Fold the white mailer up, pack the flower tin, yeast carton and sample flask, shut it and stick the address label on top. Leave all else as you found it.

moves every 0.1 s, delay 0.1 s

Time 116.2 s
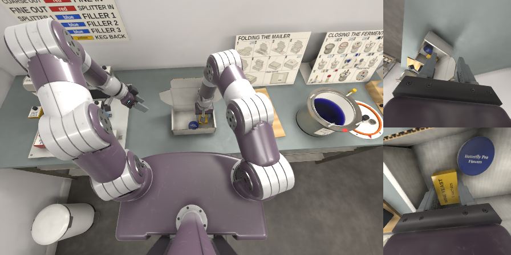C566 R517715361500600500400500495049e525593337 L445670352543590507453516587050e433557315 E500566

hold
hold
hold
R501500499500500500511
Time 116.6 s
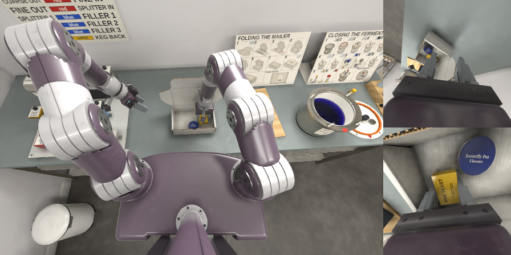C566 R517715361500600500400500495049e525593338 L445670352543590507453516587050e433557315 E500566

hold
hold
hold
R501486499
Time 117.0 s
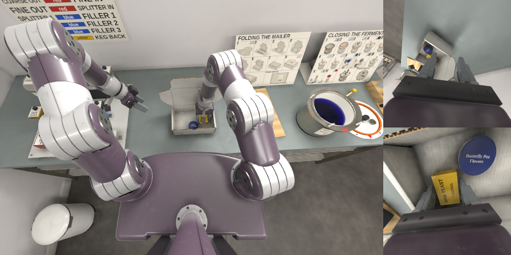C566 R517716361500600500400500495060e525593338 L445670352543590507453516587050e433557315 E500566

R501464500
R501450499
R501446499
R513455498500499500500
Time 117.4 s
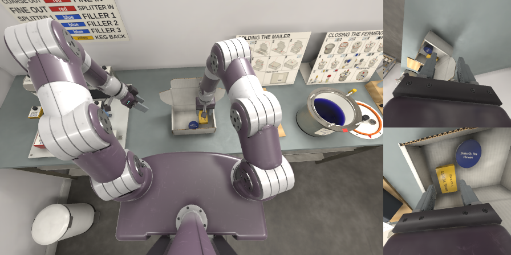C566 R517699361500600501400500495060e526581334 L445670352543590507453516587050e433557315 E500566

R533473497500498500500
R551488497501497500497
R561495497501497500500
R566498496502496500500
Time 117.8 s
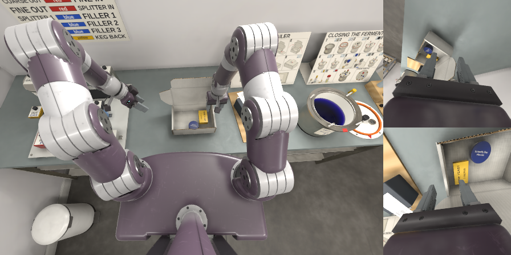C566 R533689360499600502400499491057e536569330 L445670352543590507453516587050e433557315 E500566

R566500496502496500500
R566500499502496499500
R565499504502496499500
R564500508502497499500
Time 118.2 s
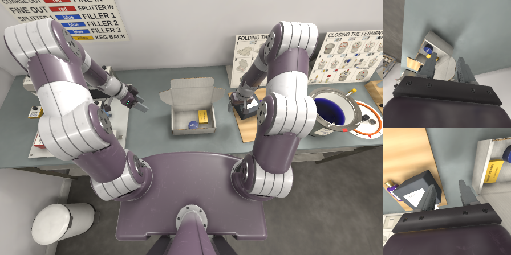C566 R561689360498600505401499485057e556568330 L444670352543590507453516587050e433557315 E500566

R565500513502497499500
R565500515502496499500
R565499515502496499500
R564499515502496499500
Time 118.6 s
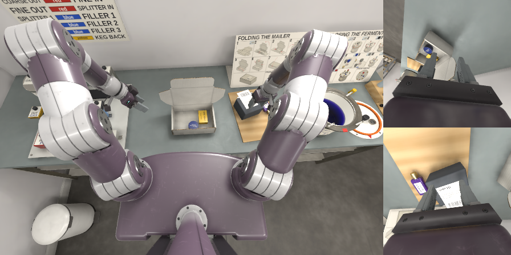C566 R589689366497600508402499479057e574572328 L444670352542590507453516587050e433557315 E500566

R564500515502497500500
R550500511502498499500
R523500504
R506499501
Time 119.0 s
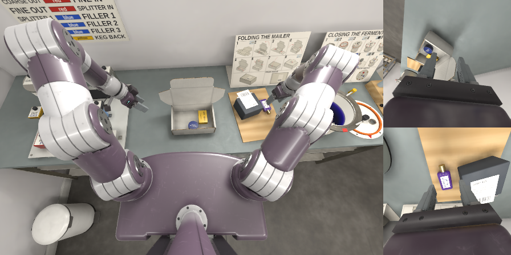C566 R612689372497599510403499475057e587581326 L444670352542590507453516587050e432557315 E500566

hold
hold
R499499499500500500500
R499501501500499500506
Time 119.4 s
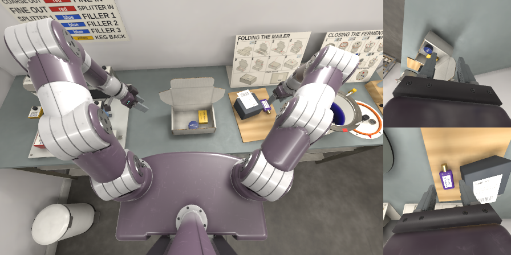C566 R613689372498599510403500475057e589582326 L444670352542590507453516587050e433557315 E500566

R498511514
R497524526
R497538520
R498547508
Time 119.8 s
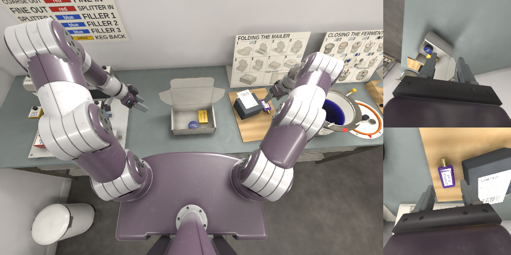C566 R612696380497600510403500474063e588590330 L444670352542590507453516587050e433557315 E500566

R500542500501499500500
R500530498
R499516498
hold
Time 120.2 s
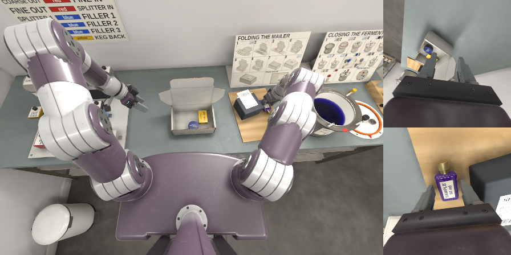C566 R612713380497600509404499473063e589606332 L444670352542590507453516587050e432557315 E500566

hold
R500499500501500500494
hold
R500499499500500500494
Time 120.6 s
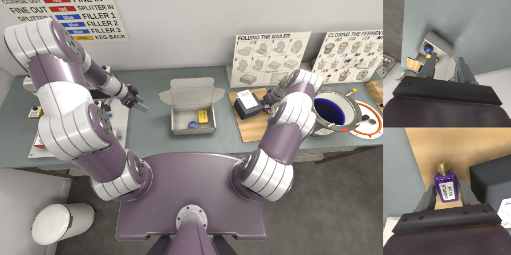C566 R612714381497599510404500474057e589608332 L444670352542590507453516587050e433557315 E500566

hold
R499498499500500499494
hold
R499499499500500500494
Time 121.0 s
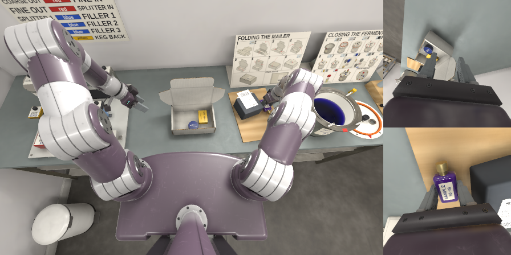C566 R612713381498599510404500474048e589607332 L444670352542590507453516587050e432557315 E500566

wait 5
R499498499
hold
R499498499
hold
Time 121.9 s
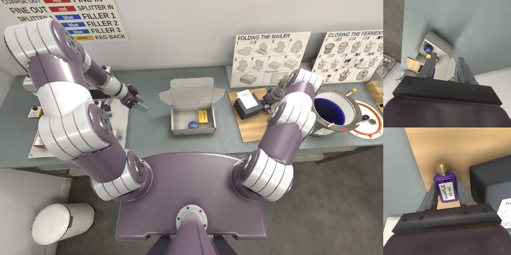C566 R612713380497599510404500474048e588607332 L444670352542590507453516587050e432557315 E500566

hold
R499476499
R499453499
R498445498
R494450496
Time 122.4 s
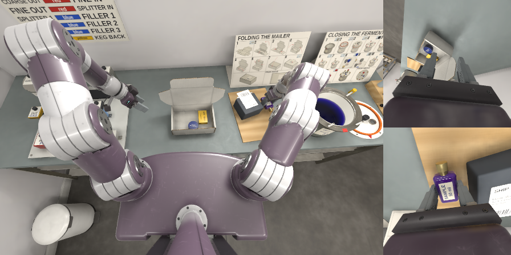C566 R611704380498599511404501474048e588598331 L444670352542590507453516587050e432557314 E500566

R476466489499501501500
R457482482499503501500
R446493477500503500500
R441497475500503500500
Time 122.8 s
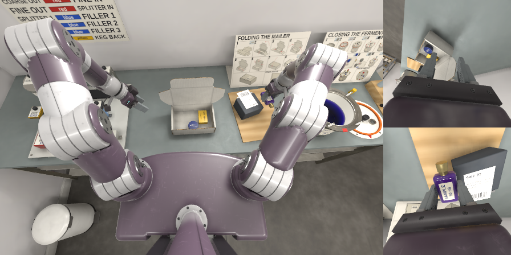C566 R601689376498599510403500476048e581580329 L444670352542590507453516587050e432557315 E500566

R440498474
R441498474499502501500
R440499475499503501500
R440499479499503501500
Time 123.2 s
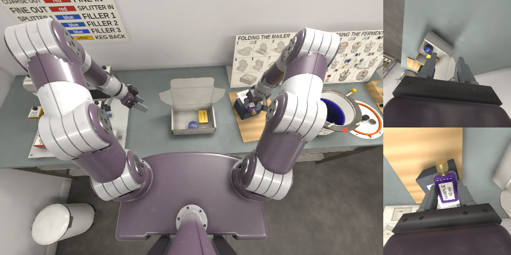C566 R576689366499599511402501480048e568570328 L444670352542590507453516587050e433557315 E500566

R438499485499503501500
R437499491499503501500
R436499495500503501500
R436499498501503501500
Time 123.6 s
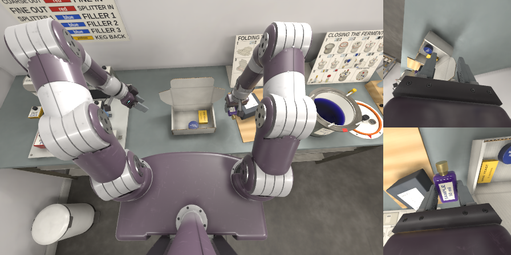C566 R549689359499600510401501485048e550567329 L444670352542590507453516587050e433557315 E500566

R435499499501503501500
R435499499500503501500
R436499499500502501500
R436499499500502501500
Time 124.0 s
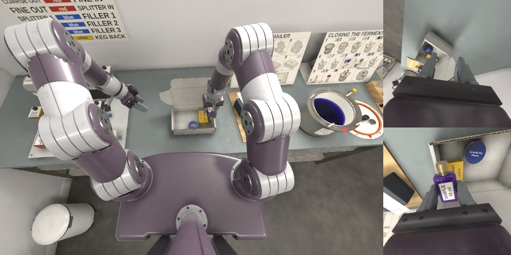C566 R521689359500599510401501490048e530568327 L445670352542590507453516587050e433557315 E500566

R436500499500503501500
R440503498501503501500
R457517498501502501500
R476532499
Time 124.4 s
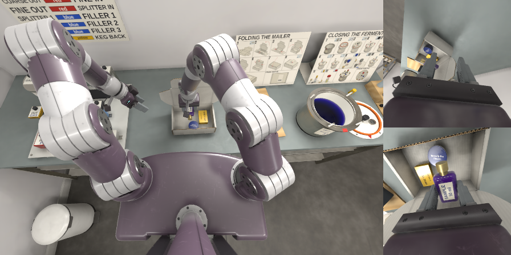C566 R494689359500599510400501494048e513573323 L445670352542590507453516587050e433557315 E500566

R490544500
R498548499
R501539498
R501527499
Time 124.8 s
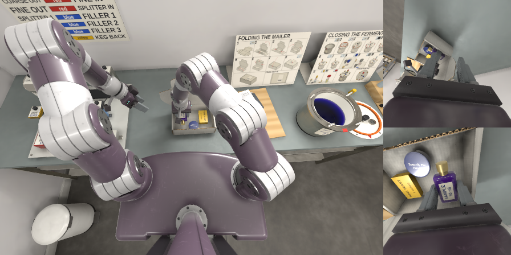C566 R487707359500600510400500495048e506589326 L445670352542590507453516587050e433557315 E500566

R501513499
R501503498
hold
hold
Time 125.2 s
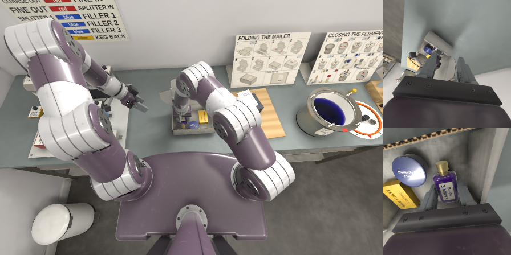C566 R487715359499599511400500495048e506596328 L445670352543590507453516587050e433557315 E500566

hold
hold
R501499500
R502499500
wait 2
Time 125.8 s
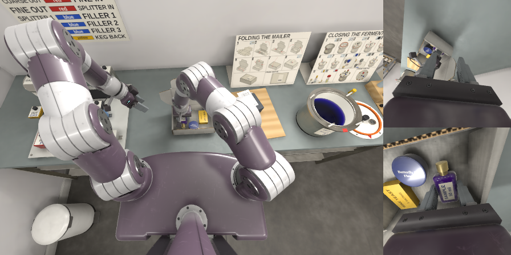C566 R488715359499599511400500495048e506596328 L445670352543590507453516587050e433557315 E500566

hold
R501499499500500500510
R501499499500500500507
hold
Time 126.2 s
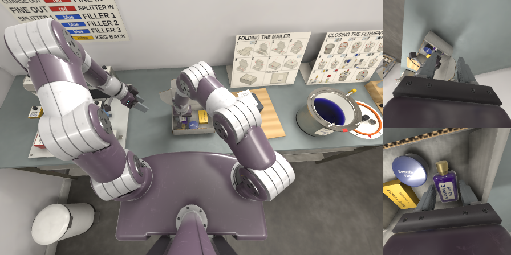C566 R488715359499599511400500495058e506596328 L445670352543590507453516587050e433557315 E500566

hold
R501487499499500500500
R500464499498500500500
R501449498496500500500
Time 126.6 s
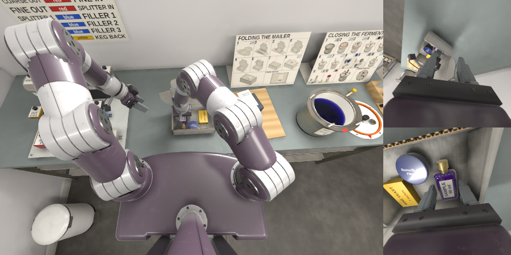C566 R488711359500600510400500495055e506594327 L445670352543590507453516587050e433557315 E500566

R503446497493500499500
R513451497494495500500
R532459496498485502500
R548468495502477504503
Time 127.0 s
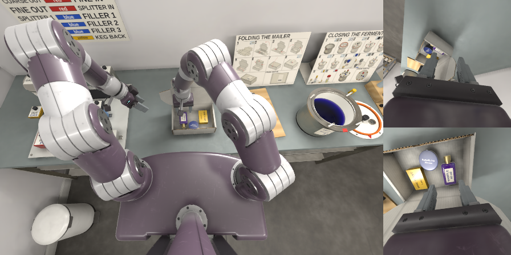C566 R492689358498600503401499488055e511576324 L445670352543590507453516587050e433557315 E500566

R557472495504473505500
R560474494505471505503
R559475494505471505500
R559475494505471505500
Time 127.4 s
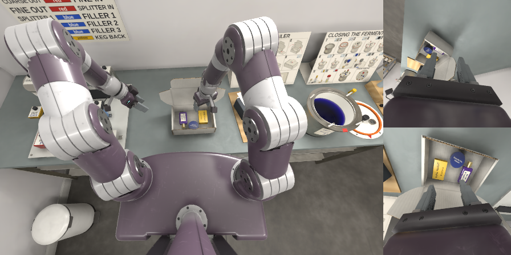C566 R516677357488599508414494449059e530561321 L444670352543590507453516587050e433557315 E500566

R560474493506471505500
R547480494505478503500
R523491496502489501500
hold
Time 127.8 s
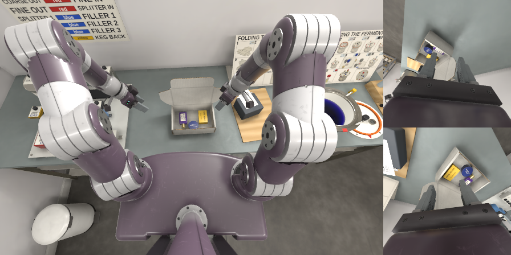C566 R537667355478597510439495421059e548553313 L444670352543590507453516587050e432558315 E500566

hold
hold
hold
hold
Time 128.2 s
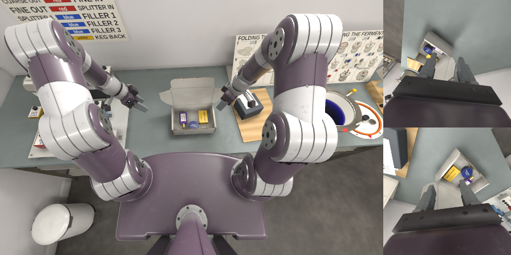C566 R537668355479597509440494420059e549553312 L445670352543590507453516587050e433558315 E500566

R502499498
hold
hold
hold
R507485514505487502500 L514491516506510498500
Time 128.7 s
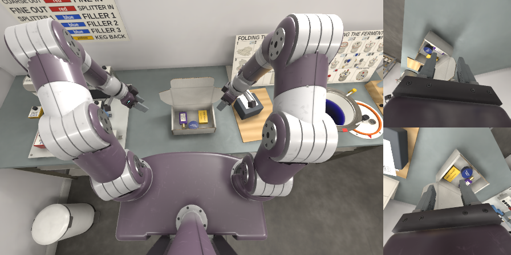C566 R538668355479597509440494421059e549553312 L444670352542590507453516587050e433557315 E500566

R514472529510474505500 L528482533512520497503
R516478539513470508500 L534480538514523497500
R514491545515469510500 L534481537514522497500
R512498548516469511500 L533492529511517496500
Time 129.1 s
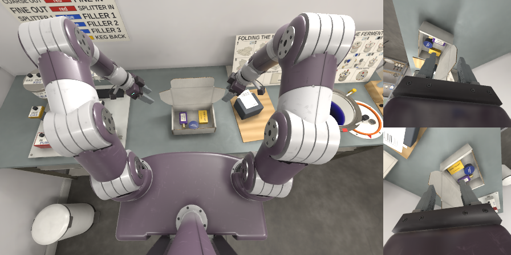C566 R542660366469594513467502406059e555554313 L454664364547588508475504597053e438558318 E500566

R510501545516471510500 L532505520507512494500
R506501527511482506500 L531519510504507492500
L531528503501502491500
R499498499 L530532499500500491500
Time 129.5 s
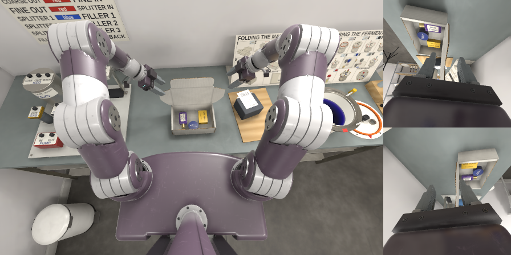C566 R546660383451586515505520402059e562566322 L468667373556583507495495600053e442565324 E500566

L528530499500500492460
L518519500500499495460
L506506499501499498465
hold
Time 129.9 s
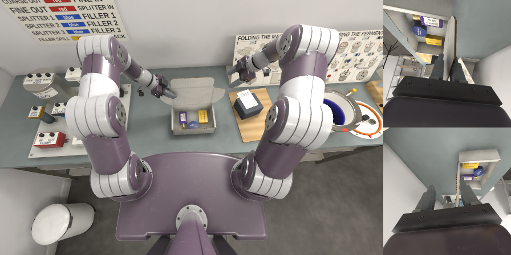C566 R546659383451586516505521402059e562566323 L480679373564576506495497600013e446576331 E500566

R499502499500500501500
R492517502499499503500 L500500496504500500500
R485533504498499504500 L500500491508500500500
R483540506497499505500 L501500489509500500500
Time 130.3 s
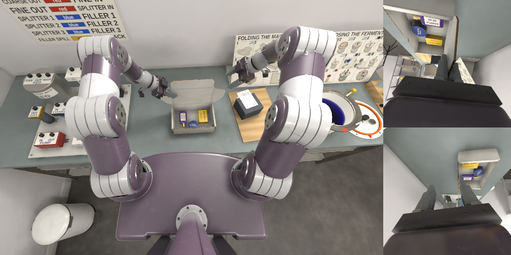C566 R545663384449585515505520402059e563569325 L480679373564576508494494600007e446576331 E500566

R484539503498499505500 L500501489508500501500
R491528490499500504500 L500501493505500500500
R500513477500500503503 L500500496
R499507472501500504500
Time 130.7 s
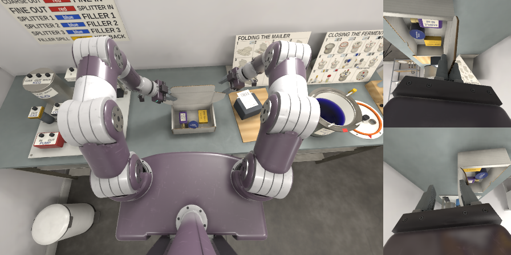C566 R539678384443582511506517402059e562581331 L480679369564575517494482598007e446574326 E500566

R494505473501500504500
R488504477500499504503
R482503482499499504500
R478502489499499504496
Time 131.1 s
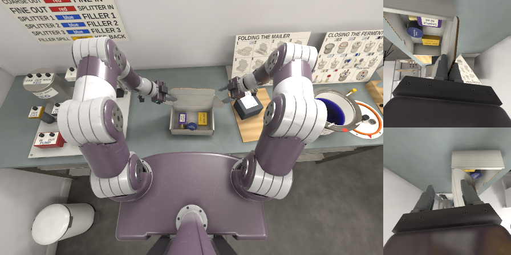C566 R537681374439578511505518402064e564580328 L480679368565574516495483598007e445574327 E500566

R475500496500499503483
R475498501
R478498502500500501460
R487499501500500501460
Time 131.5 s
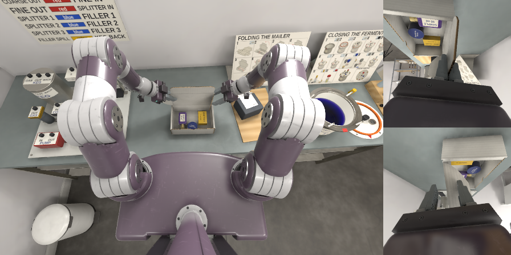C566 R527681371436576510505518402048e559580328 L480679369564575517494483598007e446574327 E500566

R494499499500500500481
L502500499500500500500
hold
hold
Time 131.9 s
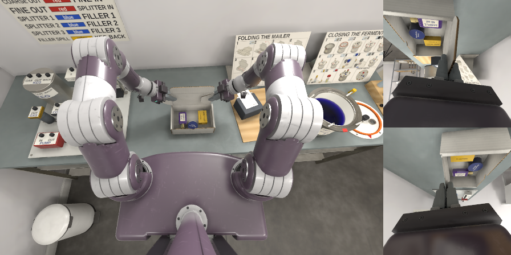C566 R524681372436576510505518402007e557580328 L479679369564575517494483598007e445574327 E500566

hold
hold
R498500499
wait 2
L502500499500500500533
hold
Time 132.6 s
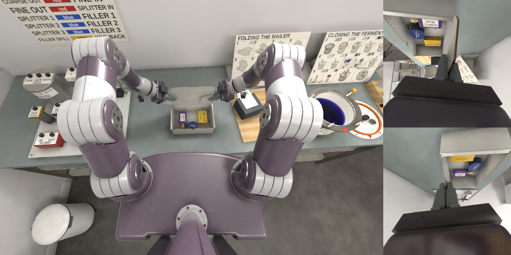C566 R524681372435576510505518402007e557580328 L479679369564575517495483598007e446574327 E500566

hold
hold
L491490497500499502505
L476475495500499505500
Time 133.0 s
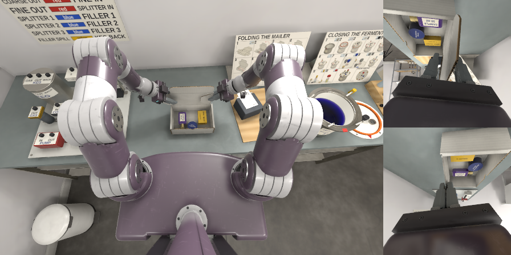C566 R524681372435576510505518402007e557580328 L480680369564575517495483598040e446574327 E500566

L466466493500499506504
L463464492499499507500
L465470503500499508509
L469482522501499508500
